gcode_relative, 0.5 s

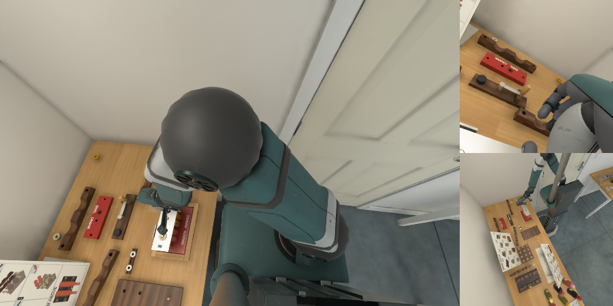R 135 438 214, -8 4 -100, 32 95 1, 22, tips 16 22 106, 17 72 108, 6 44 74. Base. Head 4 64. Camera 2 177 929, 44 3 -90, 6 -100 0

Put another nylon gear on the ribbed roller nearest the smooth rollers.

G91 G1 X104.6 Y25.1 Z-0.6 A2.3 B5.4 C-18.4 S21.7
